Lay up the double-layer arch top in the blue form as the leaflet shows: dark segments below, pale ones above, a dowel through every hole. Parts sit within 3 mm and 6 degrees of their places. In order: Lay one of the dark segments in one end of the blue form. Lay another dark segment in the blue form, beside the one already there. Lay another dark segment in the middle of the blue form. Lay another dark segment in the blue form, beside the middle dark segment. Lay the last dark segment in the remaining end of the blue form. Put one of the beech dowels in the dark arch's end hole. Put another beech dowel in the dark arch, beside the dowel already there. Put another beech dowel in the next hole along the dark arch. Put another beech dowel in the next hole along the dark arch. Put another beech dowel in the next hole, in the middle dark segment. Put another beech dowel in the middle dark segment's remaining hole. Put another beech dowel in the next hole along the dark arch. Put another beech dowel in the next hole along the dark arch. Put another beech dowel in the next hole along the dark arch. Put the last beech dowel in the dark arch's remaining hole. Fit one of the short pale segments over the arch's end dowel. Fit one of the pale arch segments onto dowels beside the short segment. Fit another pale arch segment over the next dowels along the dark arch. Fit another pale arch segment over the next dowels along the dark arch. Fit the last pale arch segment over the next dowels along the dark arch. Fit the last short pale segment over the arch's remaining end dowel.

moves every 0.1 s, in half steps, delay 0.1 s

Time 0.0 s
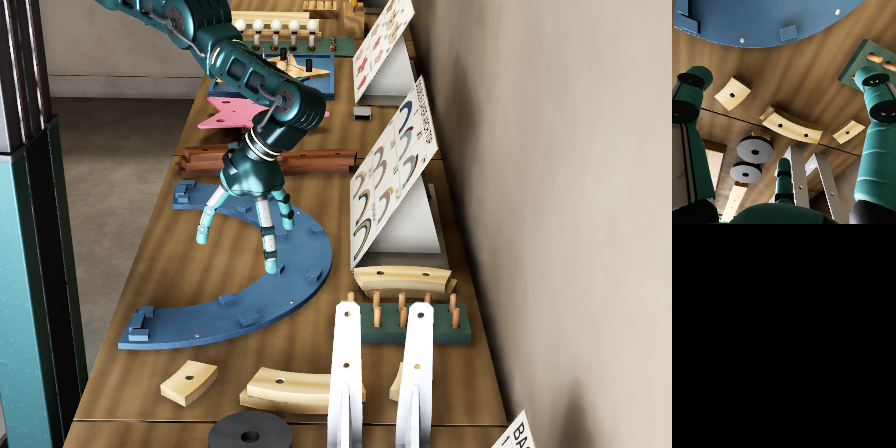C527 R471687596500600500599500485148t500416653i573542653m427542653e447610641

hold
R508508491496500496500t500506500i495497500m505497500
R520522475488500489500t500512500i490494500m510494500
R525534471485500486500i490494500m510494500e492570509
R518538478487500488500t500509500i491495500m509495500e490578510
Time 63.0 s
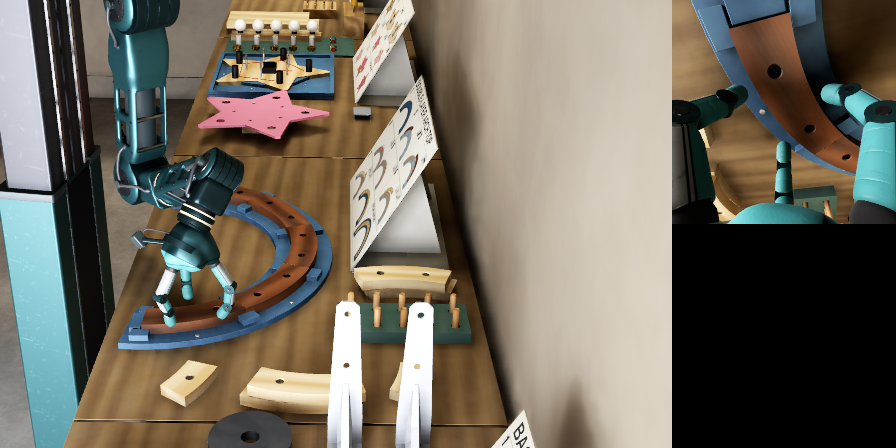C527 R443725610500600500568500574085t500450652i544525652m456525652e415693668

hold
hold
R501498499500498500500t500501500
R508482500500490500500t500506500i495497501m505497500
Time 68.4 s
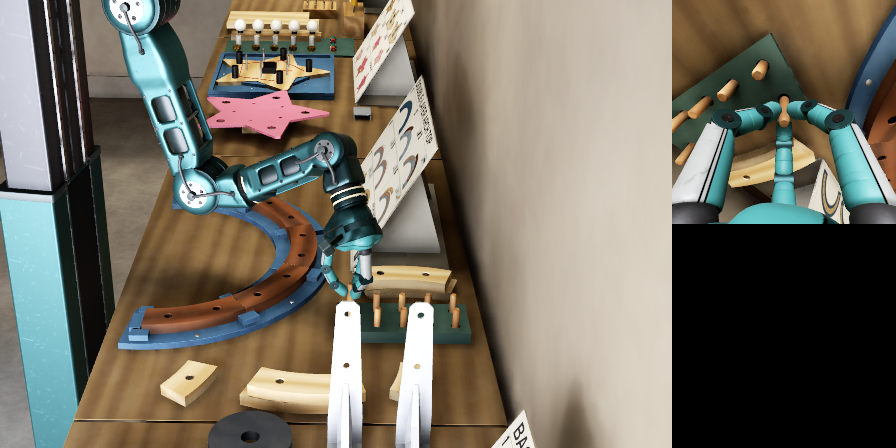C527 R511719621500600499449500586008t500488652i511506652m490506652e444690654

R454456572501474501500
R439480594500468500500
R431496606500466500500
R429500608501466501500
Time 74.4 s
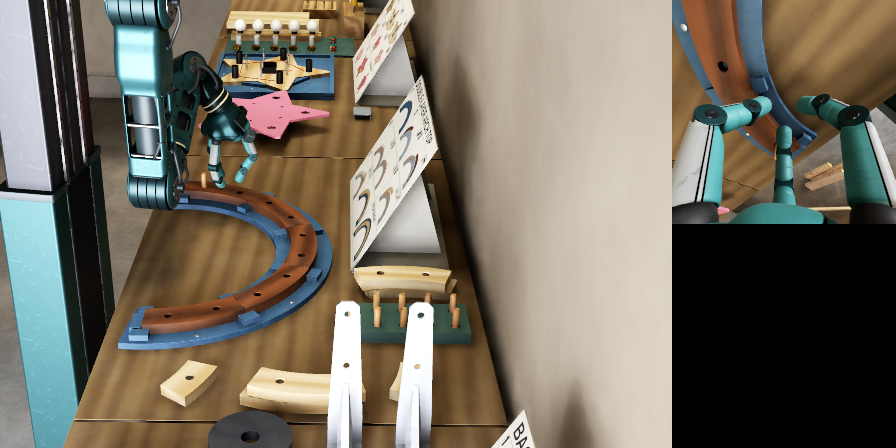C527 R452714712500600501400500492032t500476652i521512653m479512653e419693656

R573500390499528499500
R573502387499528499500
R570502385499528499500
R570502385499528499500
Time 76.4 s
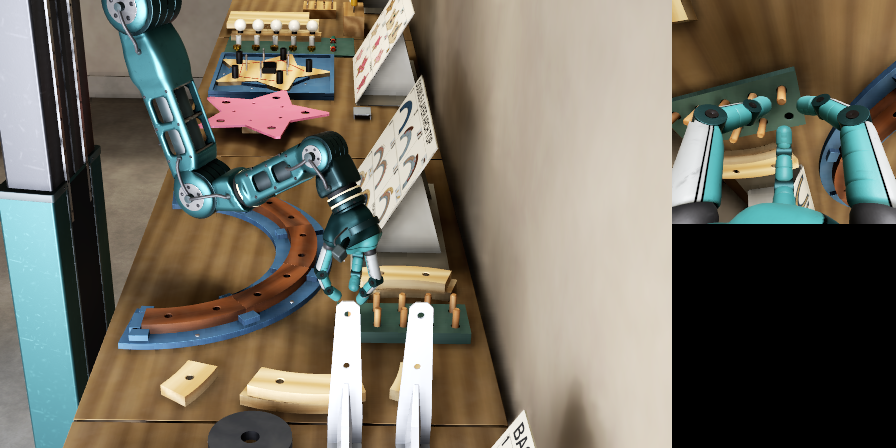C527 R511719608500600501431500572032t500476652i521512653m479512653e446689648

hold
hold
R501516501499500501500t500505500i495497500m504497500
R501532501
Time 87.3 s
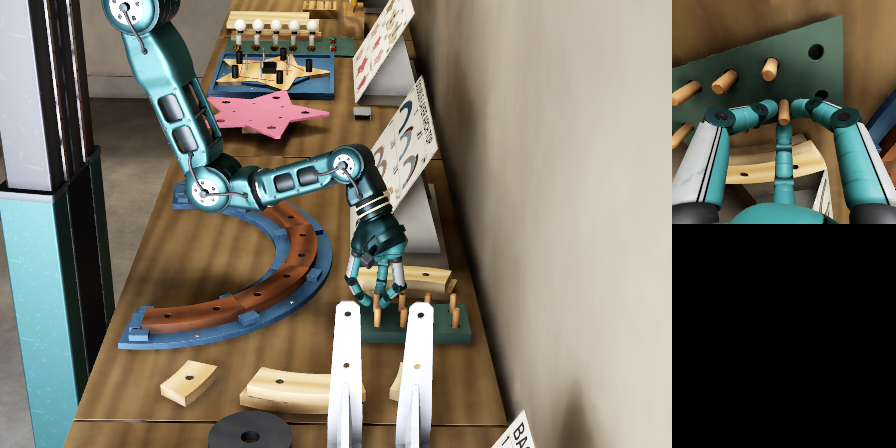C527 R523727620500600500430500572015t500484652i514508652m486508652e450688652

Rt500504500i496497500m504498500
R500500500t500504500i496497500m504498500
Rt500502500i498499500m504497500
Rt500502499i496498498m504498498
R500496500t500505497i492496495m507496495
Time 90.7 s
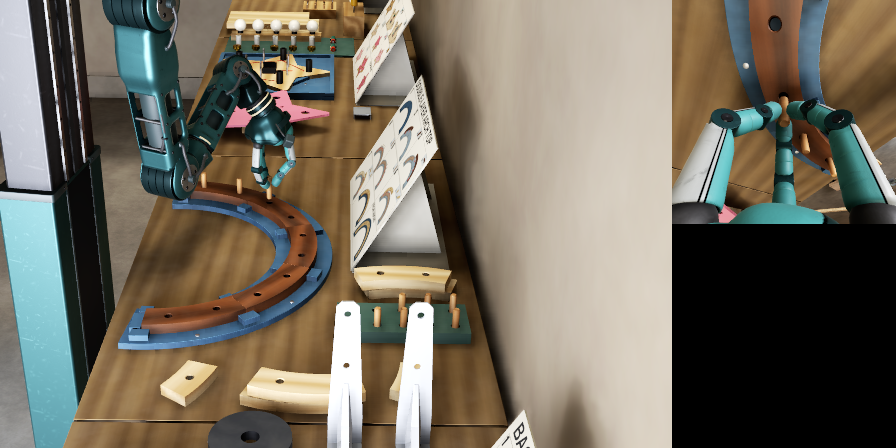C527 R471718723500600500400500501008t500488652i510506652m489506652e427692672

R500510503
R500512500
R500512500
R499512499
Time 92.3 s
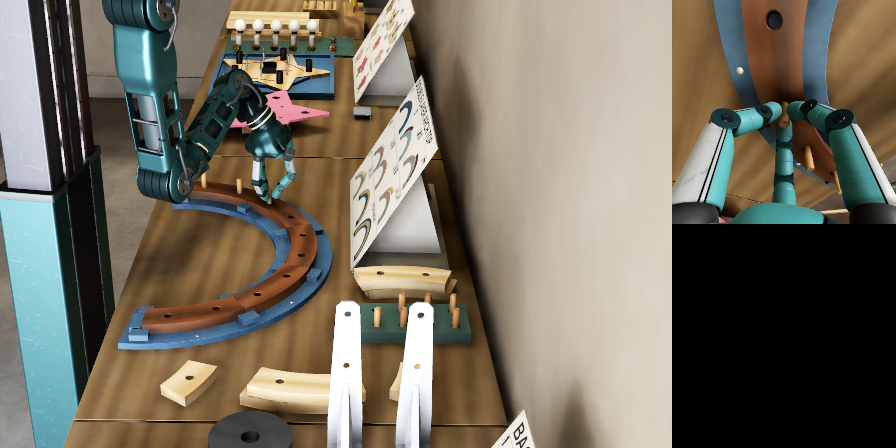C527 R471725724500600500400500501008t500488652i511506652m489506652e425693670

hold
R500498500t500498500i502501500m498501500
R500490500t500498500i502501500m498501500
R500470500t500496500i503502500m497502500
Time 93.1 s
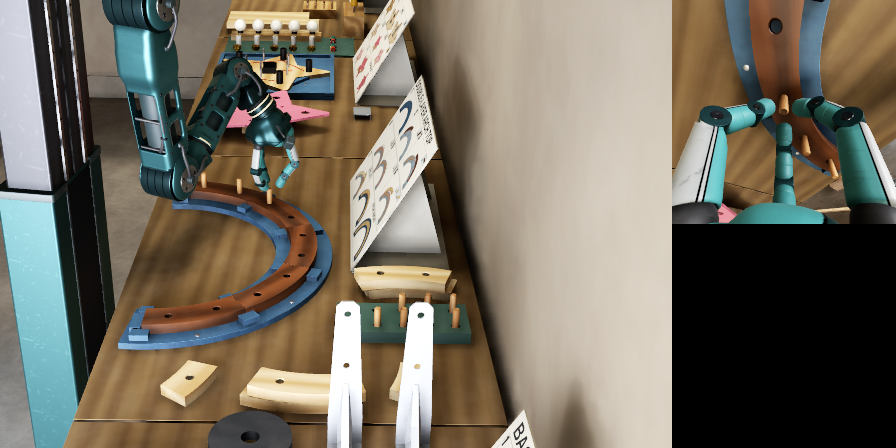C527 R472716720500600501400500504028t500477652i519511652m481511652e427693671

R550490388500522500500
R553498379499522499500
R555500379499522499500
R554502381499524499500
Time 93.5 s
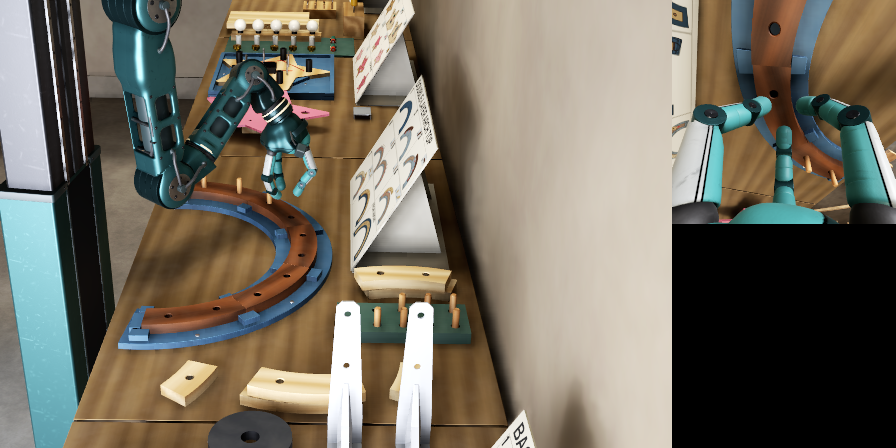C527 R484714694500600501402500521031t500476652i520512652m479512652e424693664

R554502381499524499500i501500500
R555500379497522500500
R555500379499522499500
R557500378499524499500
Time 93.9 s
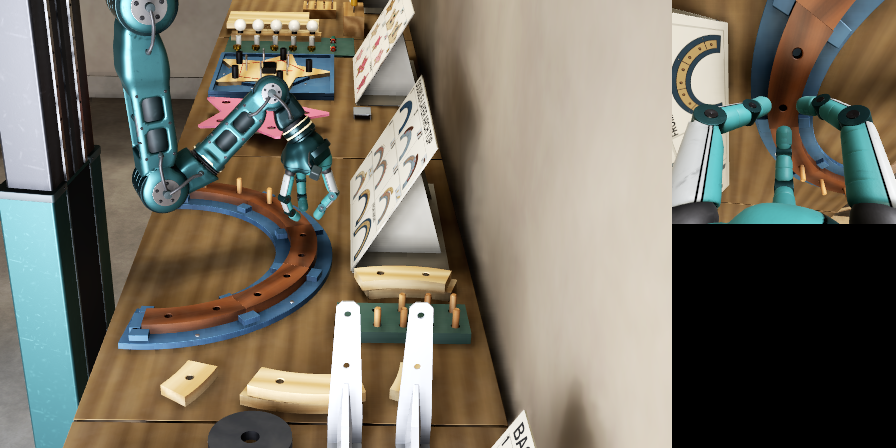C527 R493714672499600501406499535032t500476652i521512652m479512652e426693663

R555502379499524499500
R555500379497522500500
R558500379497522500500
R558500379499524499500
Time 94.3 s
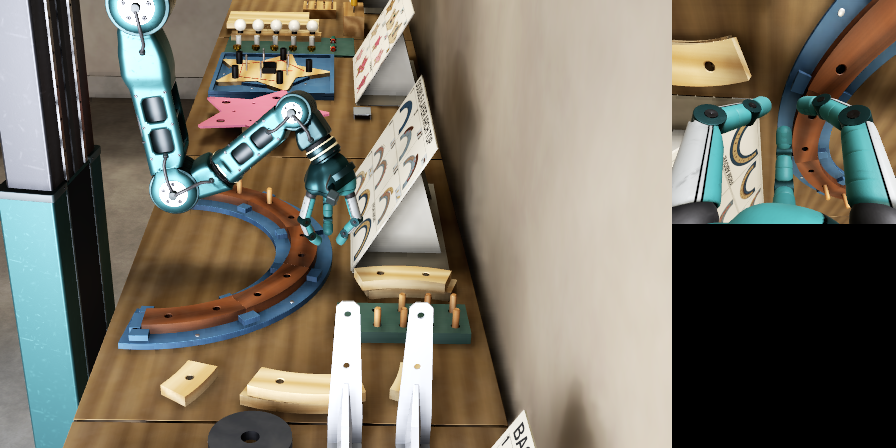C527 R504714648499600501413499550032t500476652i521512652m479512652e436692660

R557500378497524497500
R554500381499522499500
R554500386499522499500
R548504402499518499500
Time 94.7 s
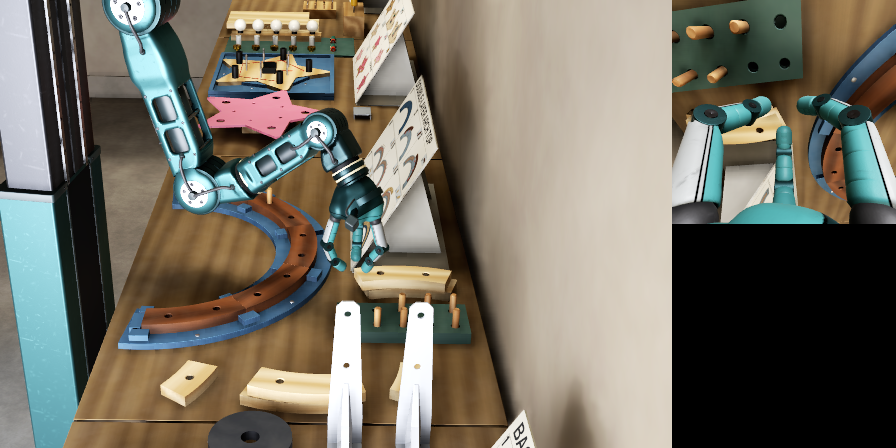C527 R515714623499600501423499563032t500476652i521512652m479512652e449688651

R538510418497516500500
R525524447497512500500
R513530474
R505524491499504499500
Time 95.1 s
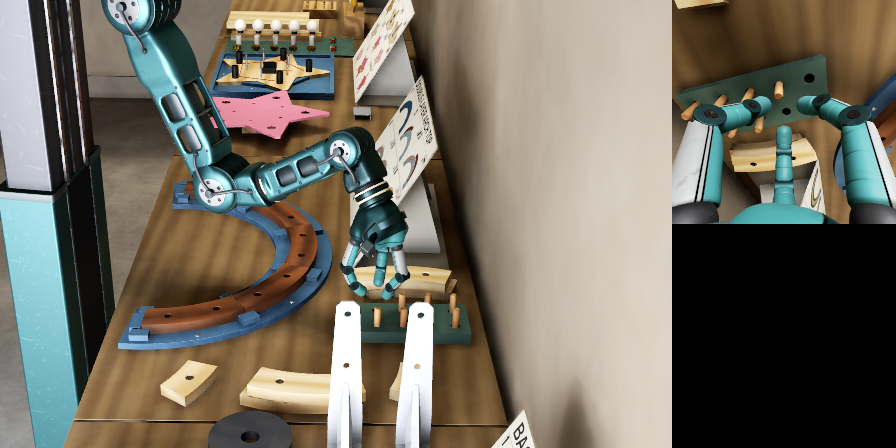C527 R522718608499600501430499571032t500476652i521512652m479512652e455685646

hold
R501500501499500499500
hold
R501502501t500502500i498499500m502499500
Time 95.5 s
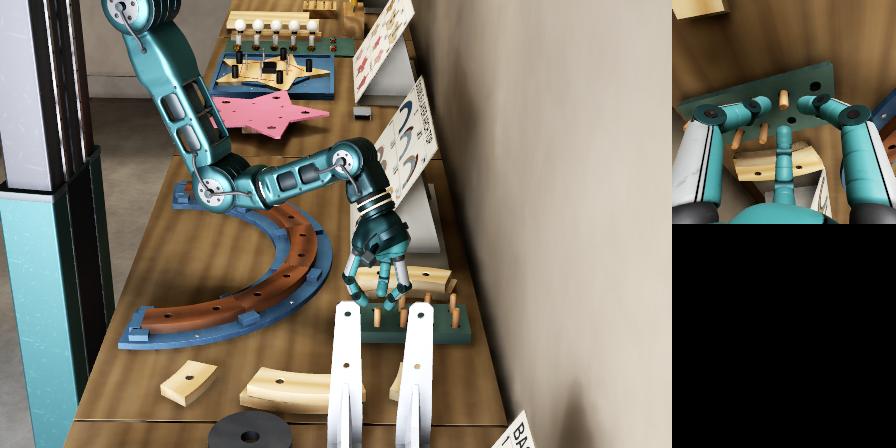C527 R522719608500600500430500572032t500476652i521512652m479512652e454685646

R501516501499500499500t500504500i496498500m504498500
R500528503
R499532501t500504500i496498500m504498500
R500526500t500504500i496498500m504498500
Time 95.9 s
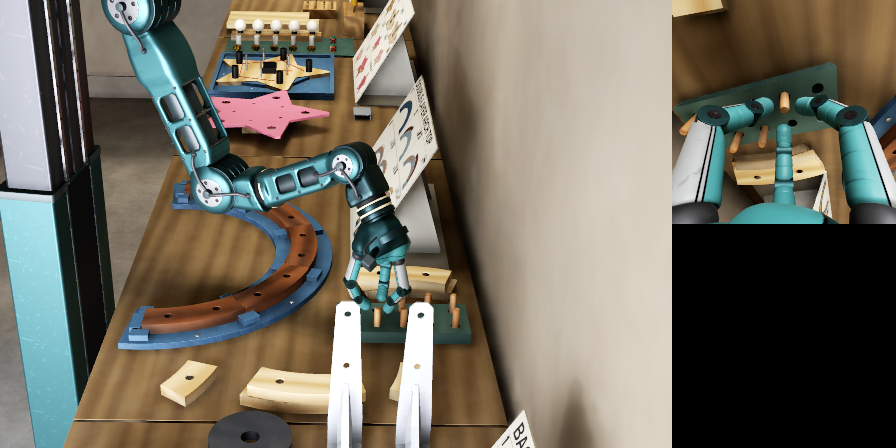C527 R523724608500600500430500572024t500480652i518510652m483510652e453686647

R500520500t500504500i496498500m504498500
R500514500t500504500i496498500m504498500
Rt500504500i496498500m504498500
R500502500t500504500i496498500m504498500
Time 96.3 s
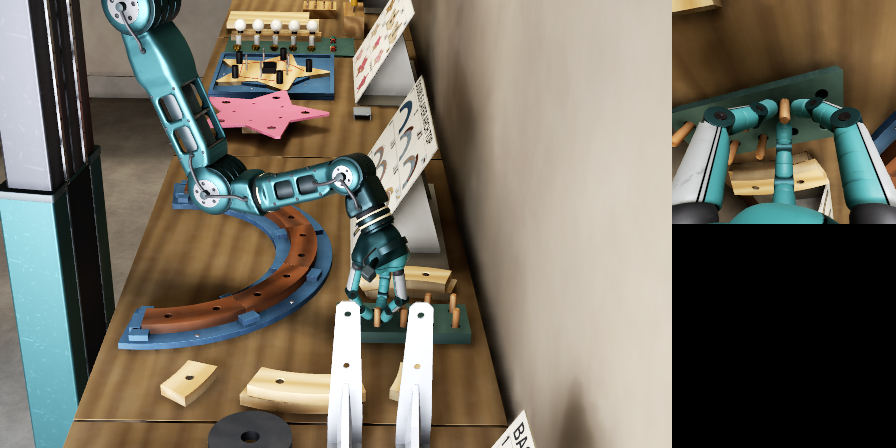C527 R523727608500600500430500572014t500485652i513508652m487508652e452686647

Rt500504500i496498500m504498500
Rt500504500i496498500m504498500
Rt500501500i498499499m502499499
Rt500504498i494496496m506496496
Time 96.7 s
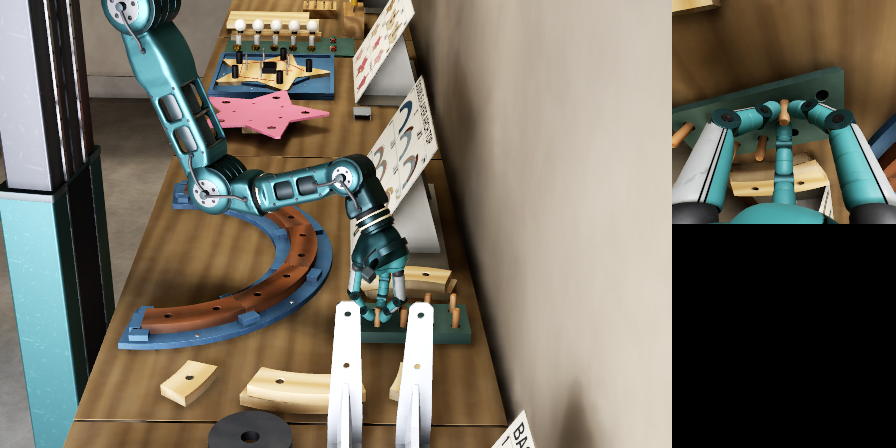C527 R523727608500600500430501572009t500487653i511507653m489506653e452686647

R500498500t500504497i493496495m507496495
R500478500
R499456504m506497497
R491440522500496500500i494497497
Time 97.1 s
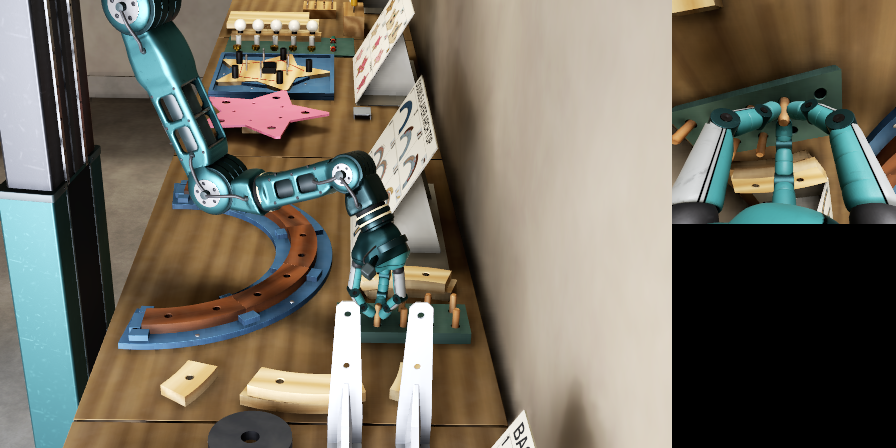C527 R523722608500600500430501572008t500487652i511506652m490506652e453686647

R482438546500490500500
R469456577500486500500
R458480603500486500500
R452496619501486501500
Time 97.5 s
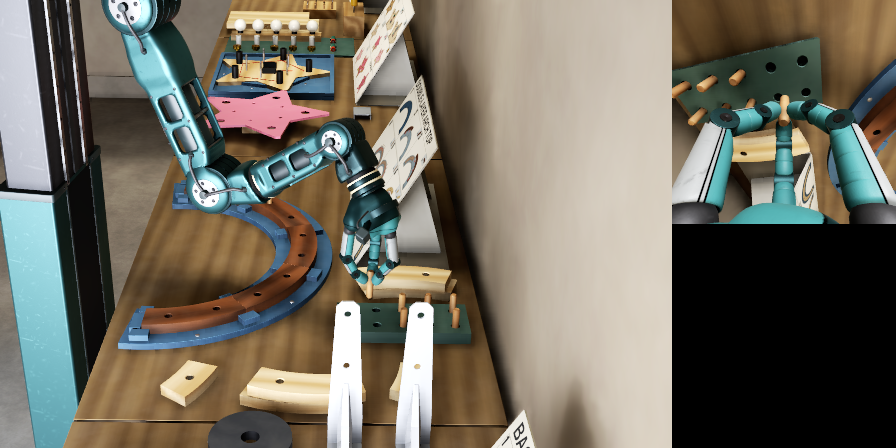C527 R516713625501600499424502565008t500487652i511506652m490506652e448688653

R450500620501484501500
R452502619500484503500
R452502619501484501500
R453502618501484501500
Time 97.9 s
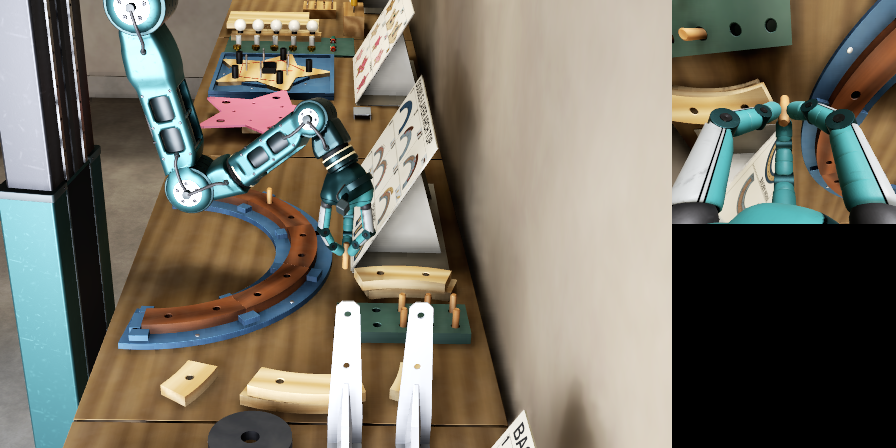C527 R507713647501600499418502557008t500487652i511506652m490506652e437692661

R453502618501484501500
R452502619503484503500
R452500619503486503500
R453500618501486501500
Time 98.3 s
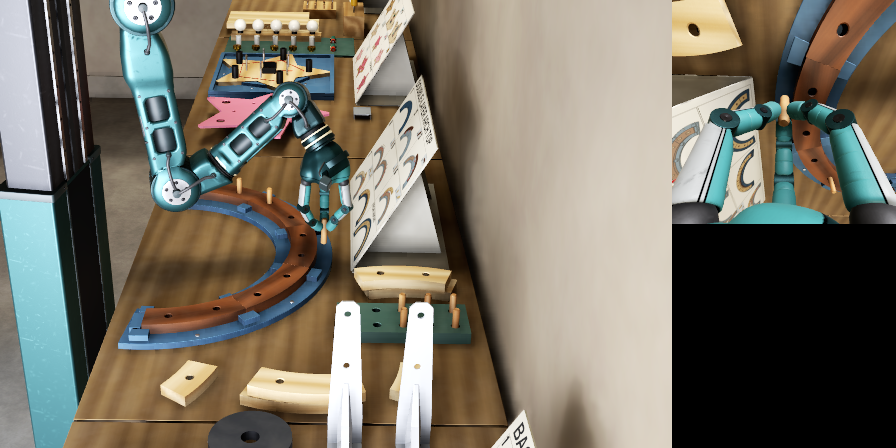C527 R497713671500600499412501547008t500487652i511506652m490506652e429693664

R453502618501484501500
R453502615501484501500
R455502609501486501500
R462504596501488501500
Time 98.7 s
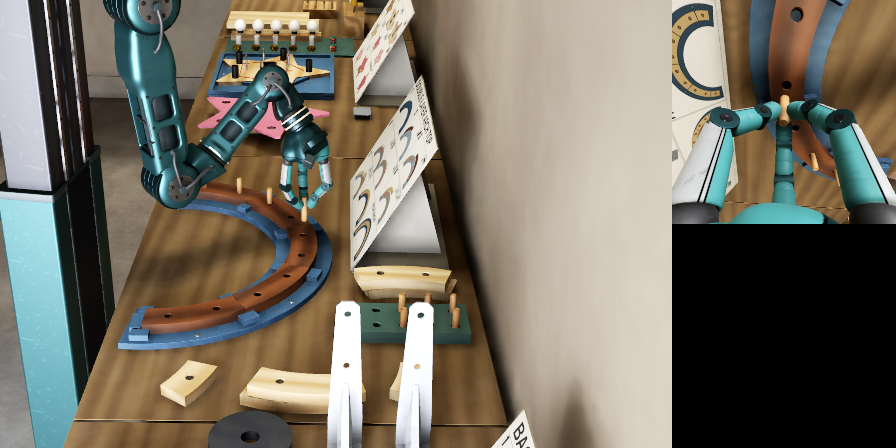C527 R488713694501600499407501538008t500487652i511506652m490506652e428693667

R470510579501490501500
R481520553504492501500
R488528527
R495520509501498501500
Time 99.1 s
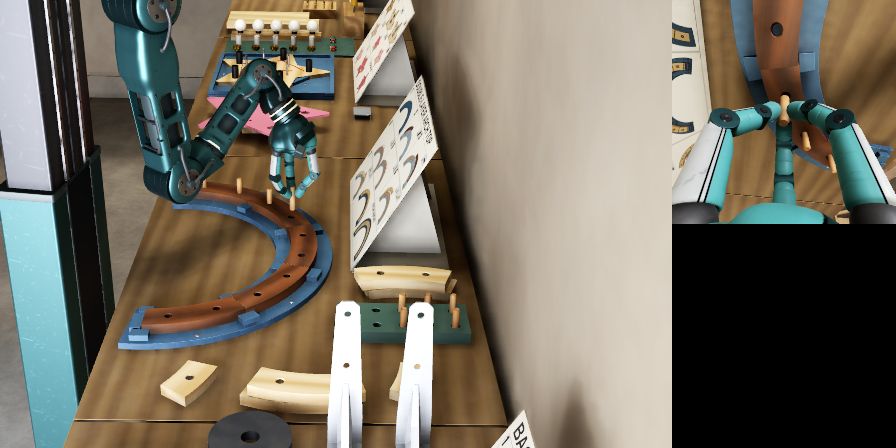C527 R483717706500600500406500533008t500487652i511506652m490506652e428693669

hold
hold
R501500501
R502504504
R500508506
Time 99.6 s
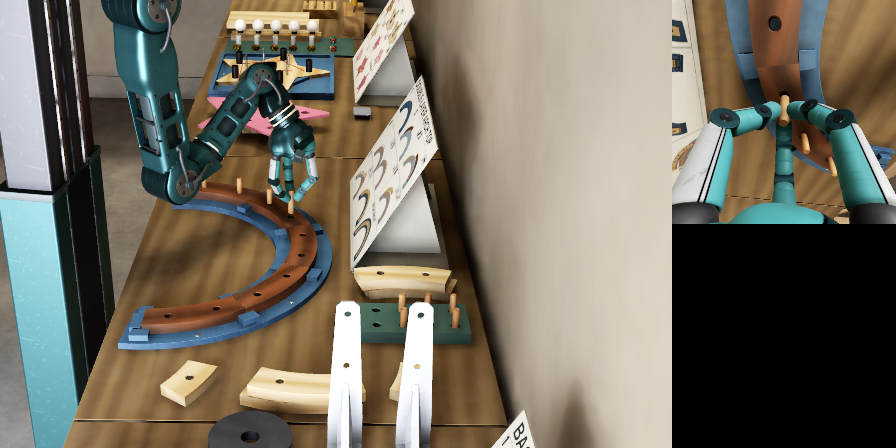C527 R483718706500600500405500532008t500487652i511506652m490506652e428693669

R500510503
R500510500500498500500
R500512500
R500512500
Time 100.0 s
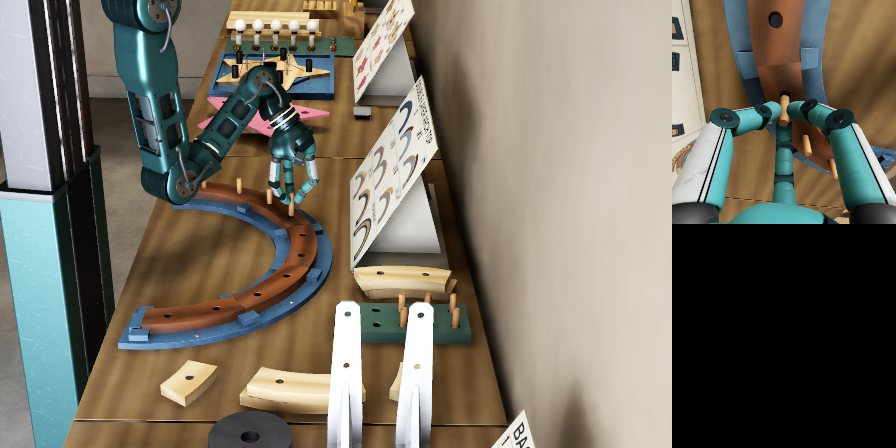C527 R483720707500600500405500532008t500487652i511506652m490506652e427693669

R500512500
R500512500
R500512500
R500512500t500505498i495496498m505496497
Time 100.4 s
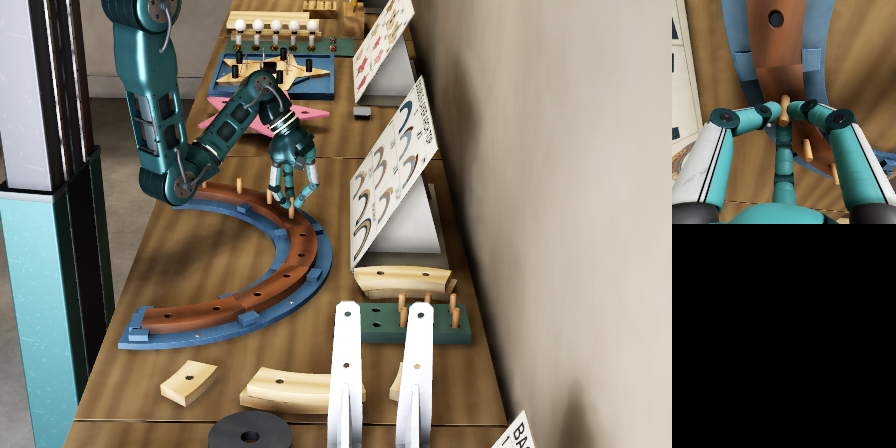C527 R483723707500600500405500532008t500487652i511506652m490506652e427693668

R500512500
R500510500
R500508500t500504498i495496497m505496497
R500506500
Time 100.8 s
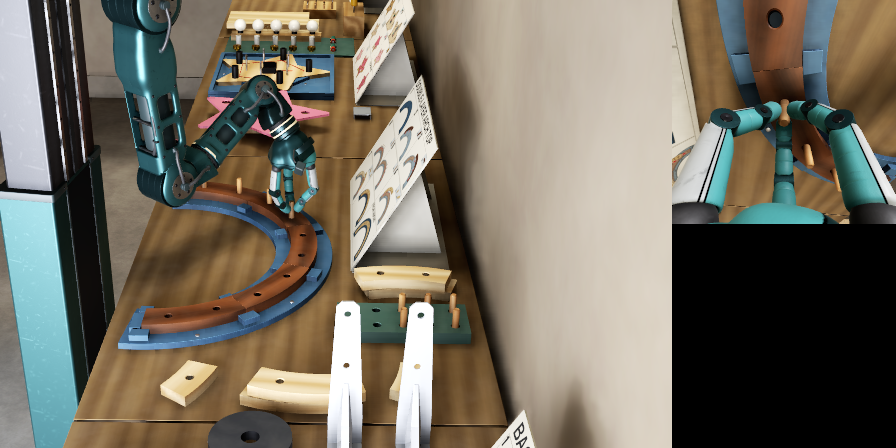C527 R483725707500600500405500531008t500488652i511506652m490506652e426693667

hold
hold
Rt500503499i497497498m503497498
R500504500t500501500i499499500m501499500
Rt500499500i501500500m499500500
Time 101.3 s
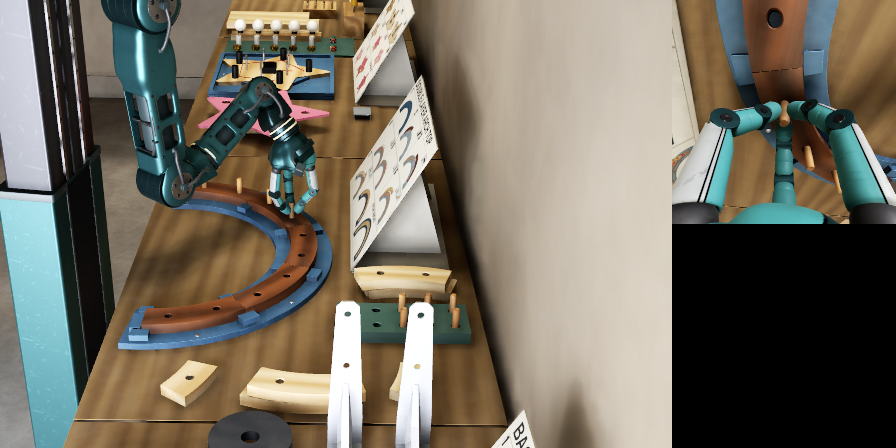C527 R483725707500600500405500532008t500487652i511506652m490506652e426693667

R500502500t500498500i501501500m499501500
R501496501t500498500i502501500m498501500
R500488500t500497500i502501500m497501500
R500468500t500493500i506504500m493504500
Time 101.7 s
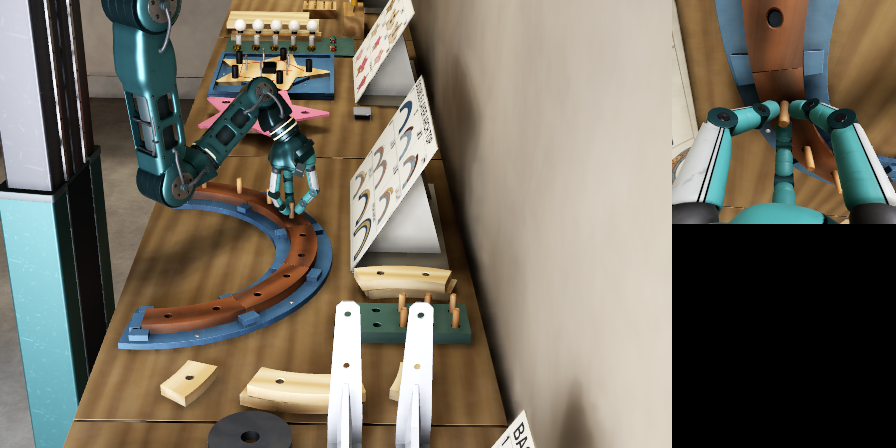C527 R483725707500600500405500532013t500485652i513507652m488507652e426693667

R503452494500502500500t500491500i508505500m492505500
R517446473500506500500
R535454442500510500500
R552472412500514500500
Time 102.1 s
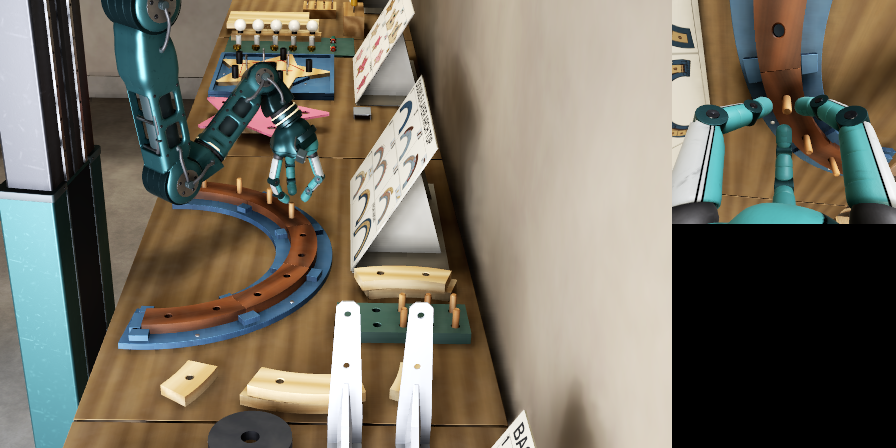C527 R486715702500600500406500535030t500476652i520512652m480511652e429692669

R562492393500516500500m499501500
R567500385500516500500
R568500383499518499500
R568500383499518499500
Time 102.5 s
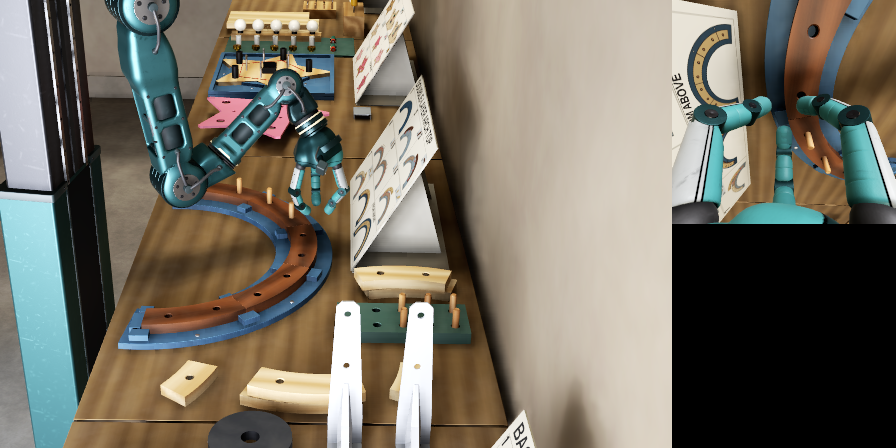C527 R500713679500600501411499546032t500476652i521512652m479512652e433692666

R568502386497518500500
R568502386499518499500
R570500385499518499500
R568500383499516499500
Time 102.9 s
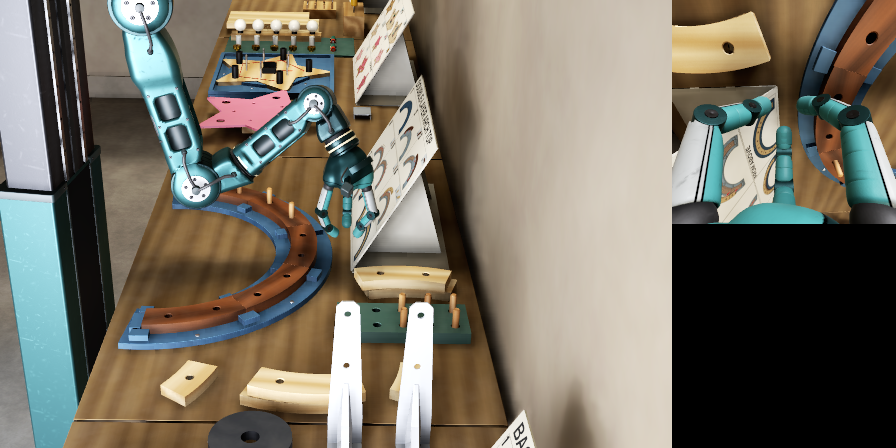C527 R515714652499600501419499558032t500476652i521512652m479512652e443690662

R568500383497516497500
R568500386499518499500
R566500392499518499500
R558506406499514499500
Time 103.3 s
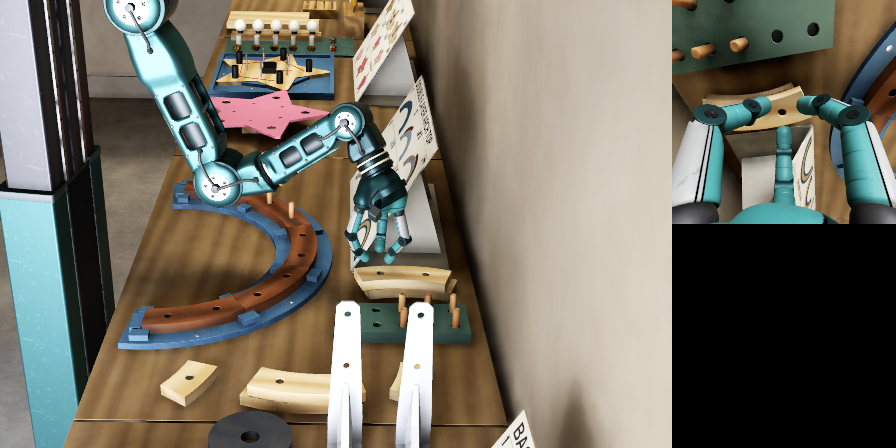C527 R528714629499600501426499568032t500476652i521512652m479512652e456685654

R547512423499512499500
R530524451499508499500
R518530475499506499500
R505524494
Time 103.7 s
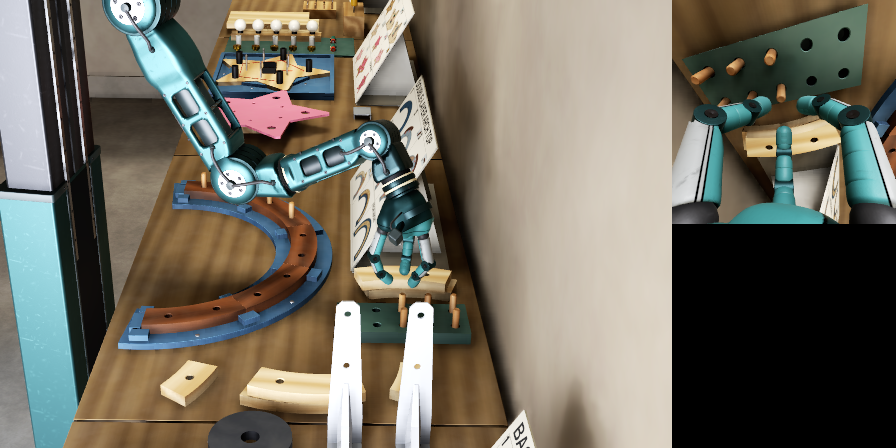C527 R534718619499600501430499571032t500476652i521512652m479512652e462682650

R503510500
hold
hold
R499516501499500499500t500502500i498499500m502499500
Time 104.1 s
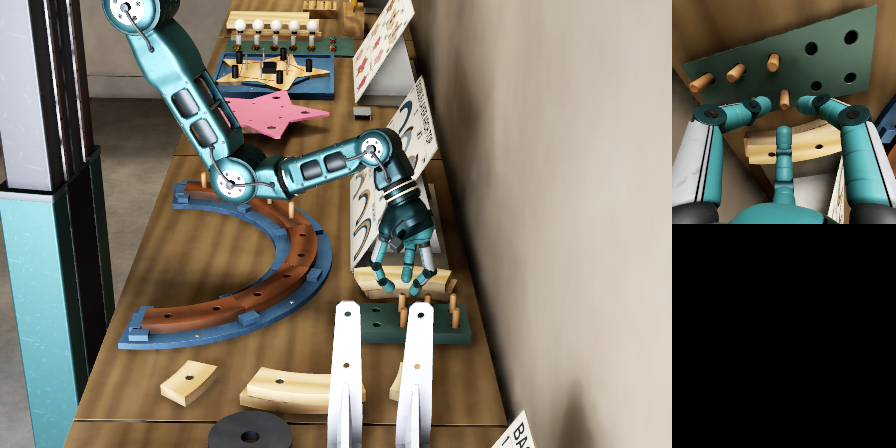C527 R534719619500600500430500572032t500476652i521512652m479512652e462682650

R500530503t500504500i496498500m504498500
R500534503
R500528500t500504500i496498500m504498500
R500520500t500504500i496497500m504498500
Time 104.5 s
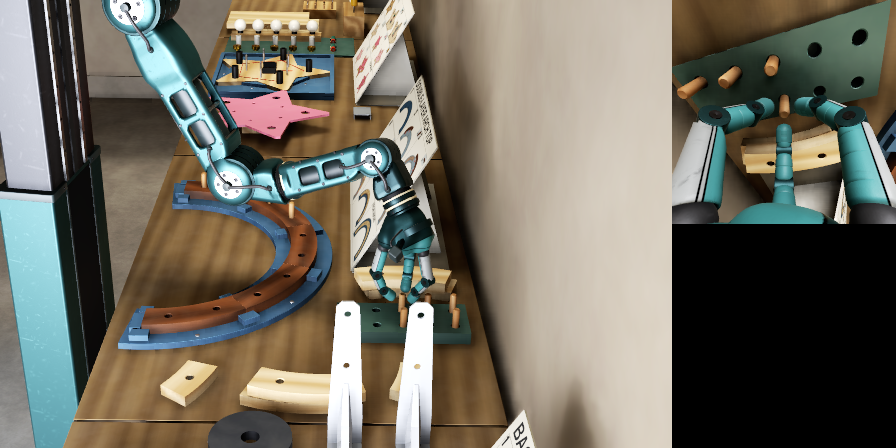C527 R534725620500600500430500571024t500480652i517510652m483510652e460683650

R500514500t500504500i496497500m504498500
R500508500t500504500i496497500m504498500
Rt500504500i495497500m504498500
Rt500504500i495497500m504498500
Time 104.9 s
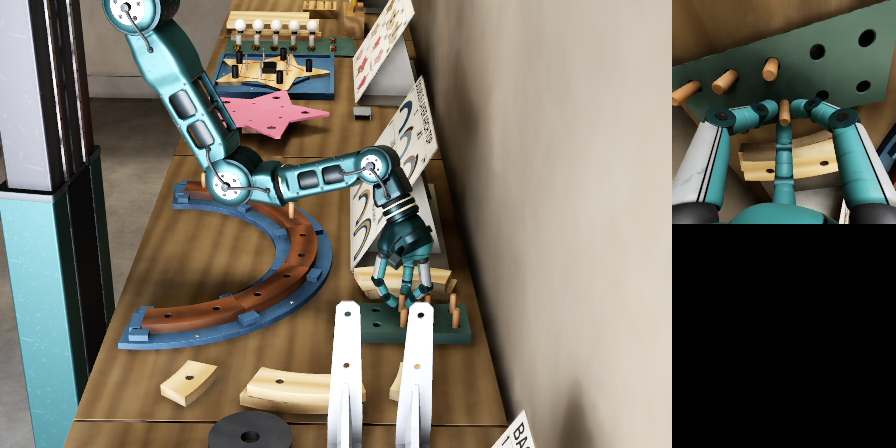C527 R534727620500600500430500572014t500485652i513507653m487508652e459683651

Rt500504500i495497500m504498500
Rt500504500i495497500m504498500
Rt500502499i496498498m503498498
R500496500t500505497i492496495m507496495
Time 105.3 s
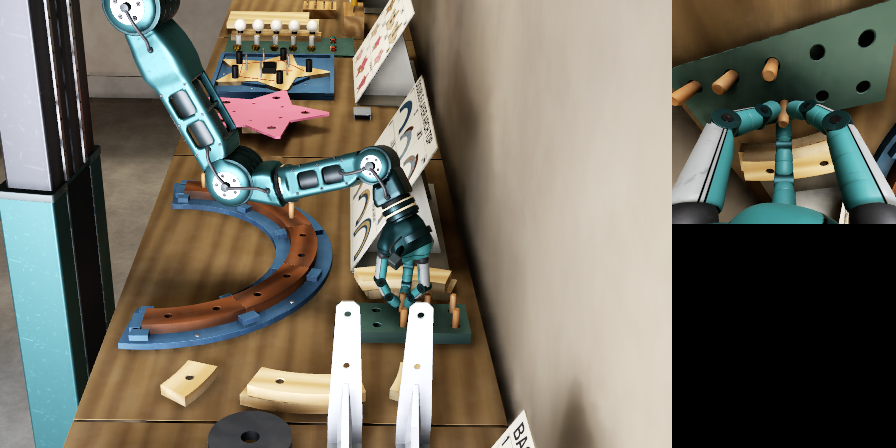C527 R534727620500600500430501572009t500487653i510506654m488507653e459683651

R500478500
R499456504
R488440519500498500500t500504498m506496497
R473436540499496501500
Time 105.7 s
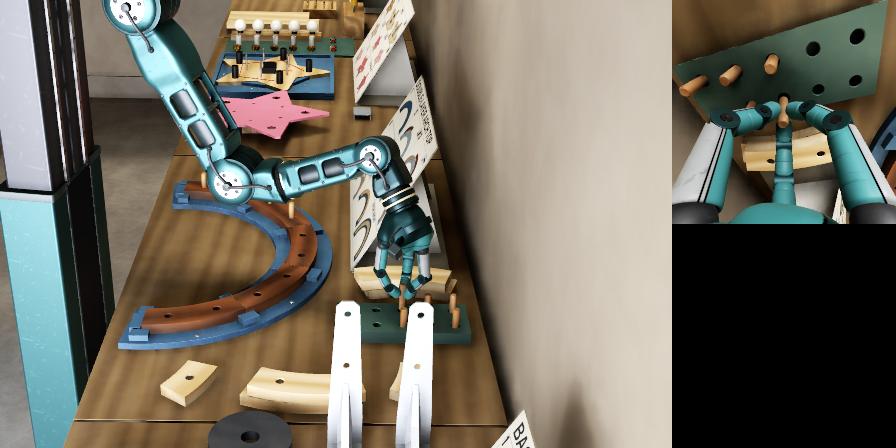C527 R532718622501600500429501571008t500487652i510505653m489506652e460683651

R451456570499494501500
R437480594501494501500
R428496606501494501500
R427500607501494501500
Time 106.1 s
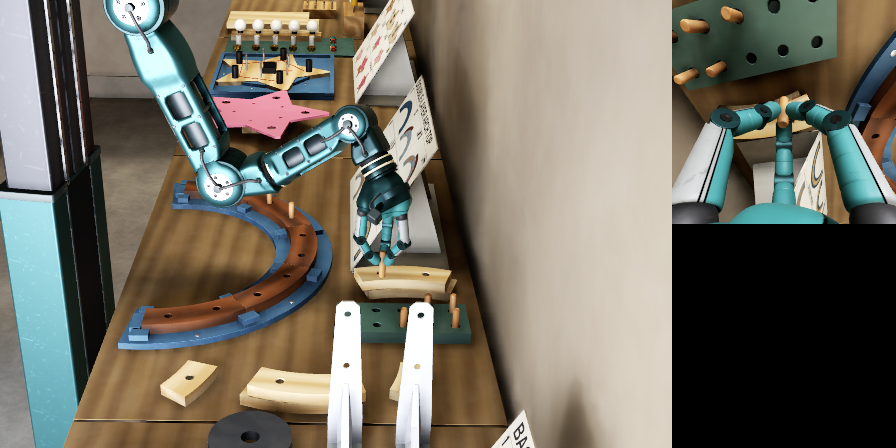C527 R522713638501600499427501568008t500487652i509505653m489506652e451688658

R427502607501494501500
R428504606501492501500
R428502606501492501500
R426502606500494503500
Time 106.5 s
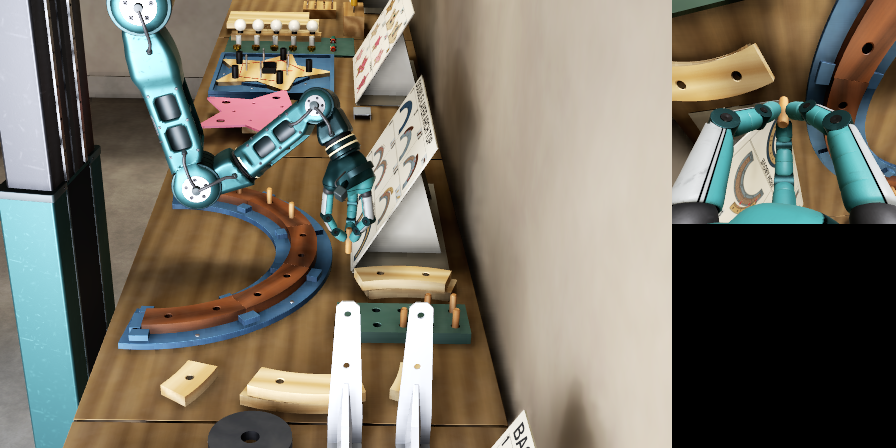C527 R505713663501600499423502564008t500487652i509505653m489506652e438692664

R428502603500494503500
R434502597501494501500
R442504585503494503500
R453510571503494503500
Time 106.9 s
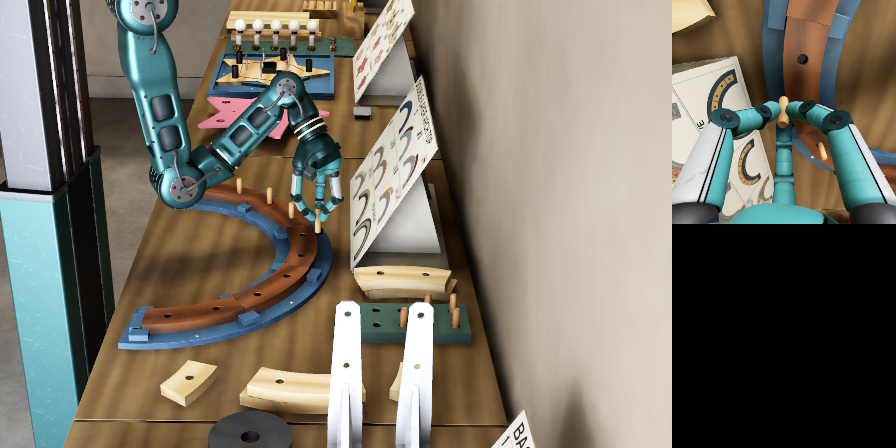C527 R493714680501600499421501561008t500487652i509505653m489506652e430693666

R470522546
R482530525
R493522510
hold
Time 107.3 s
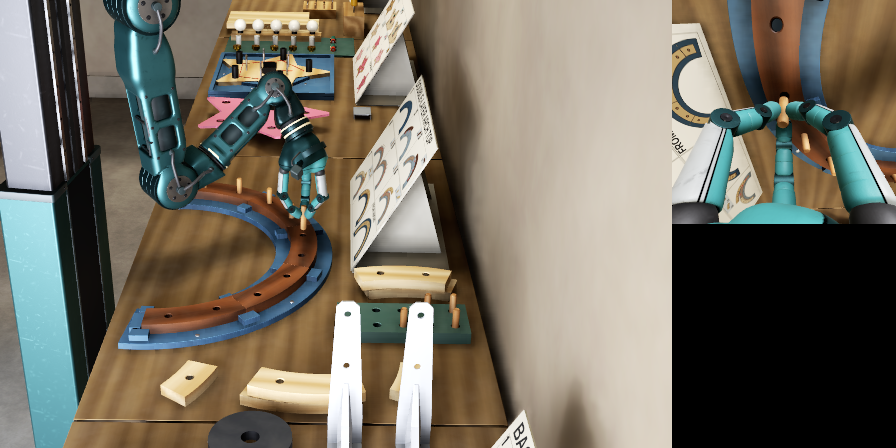C527 R489718686500600500420500560008t500487652i509505653m489506652e427693665

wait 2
R500500500
R501504501
R501508501
R500510500i494496496m505496497
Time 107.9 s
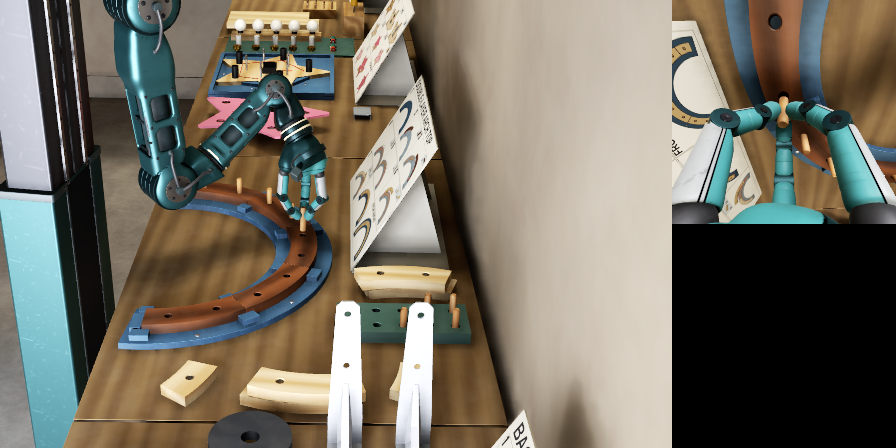C527 R489719687500600500420500560008t500487652i509505653m489506652e427693665

R500512500
R500512500m505496497
R500512500m505496497
R500512500m505496497
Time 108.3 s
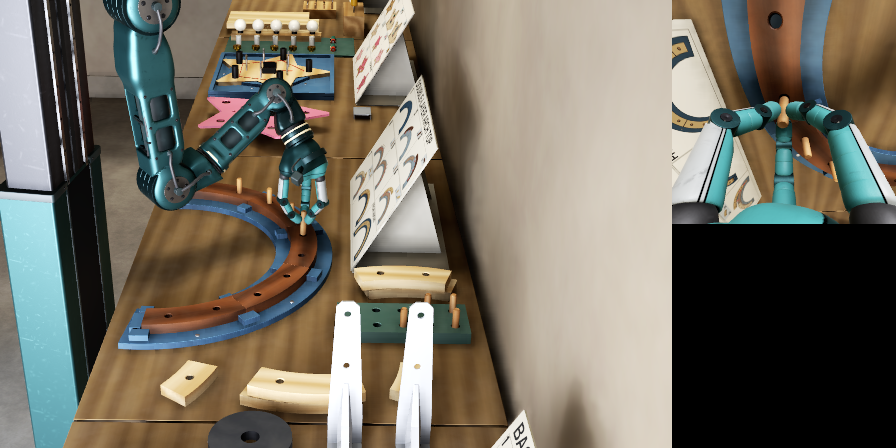C527 R489721687500600500420500560008t500487652i510506652m489506652e426693665

R500512500m505496497
R499512499m505496497
R499512499m505496497
R500512500m505496498
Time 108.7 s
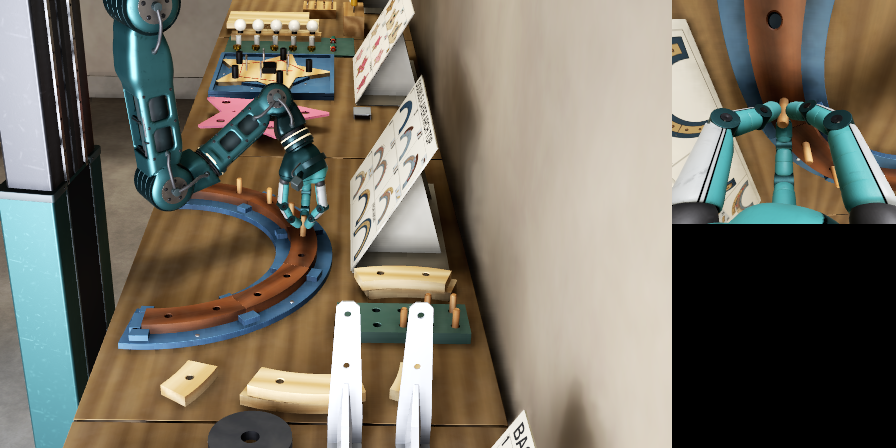C527 R489724687500600500420500560008t500487652i510506652m489506652e425693664

R501510501m505495498
R500506500m505495497
Rm505495497
Rt500505498m505495497
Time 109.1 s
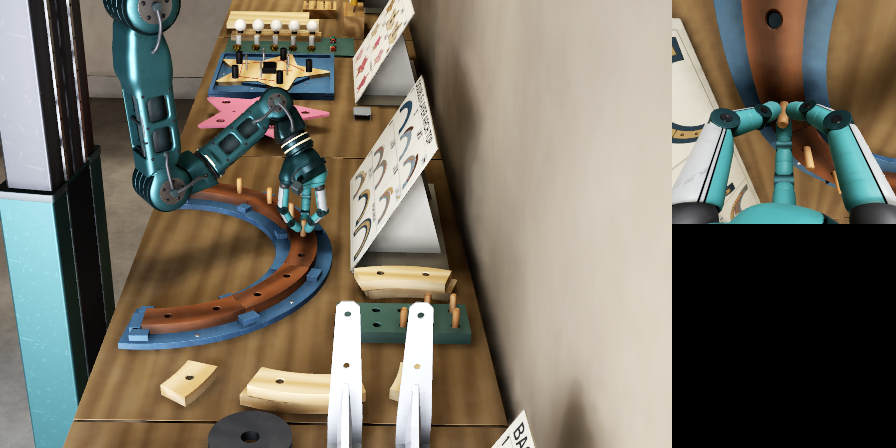C527 R489725687500600500420500560008t500487652i510506652m489506652e424693664

Rm505495497
Rt500504498i494496497m504496497
R500502500t500502499i497498499m502498499
Rt500499500i501500500m499500500
hold
Rt500498500i502501500m498501500
R500498500t500498500i502501500m498501500
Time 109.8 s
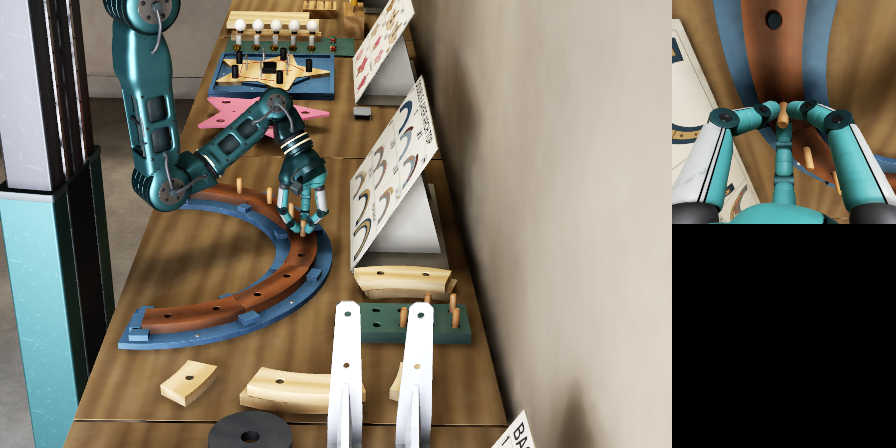C527 R489726687500600500420500560010t500486652i511506653m488507652e424693664

R500494500t500496500i504502500m496502500
R500478500t500490500i509505500m492505500
R501460499t500492500i509505500
R511448485t500494500
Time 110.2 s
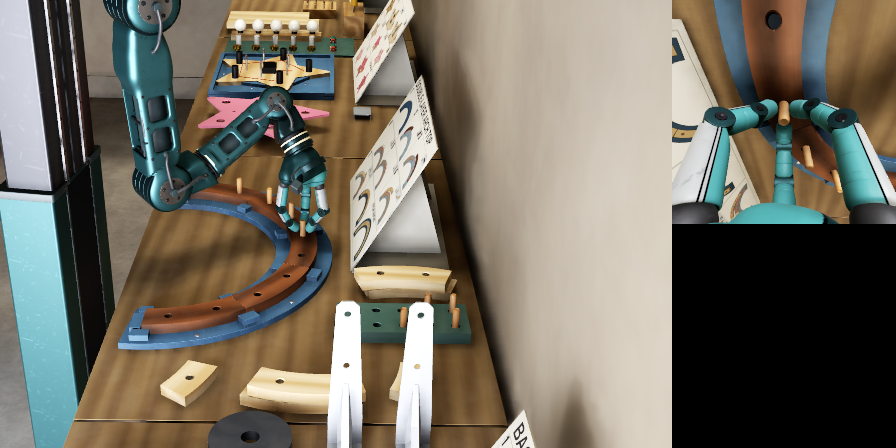C527 R489723687500600500420500560023t500479652i516509652m483510652e426693665

R521448463500502500500
R539464432500504500500
R552484409500506500500
R560496395499506501500
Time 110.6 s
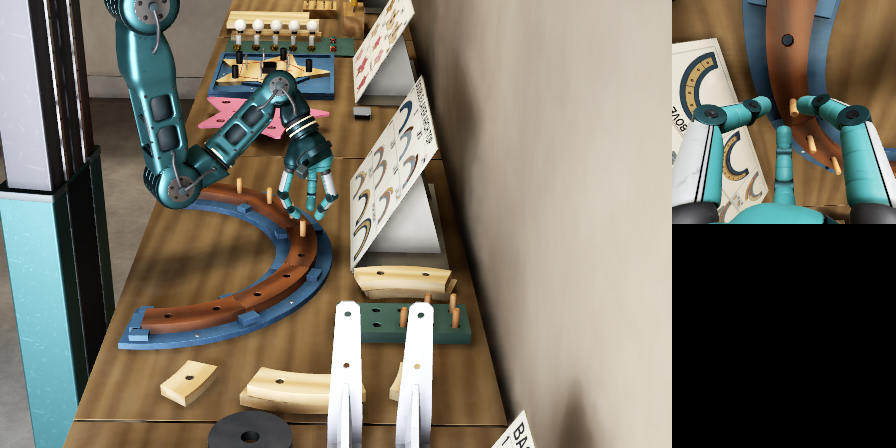C527 R496714674500600501421500562032t500476652i521512653m479512652e431693665

R562500393499506499500
R562500393499506499500
R562500393499506499500
R563500392499506499500
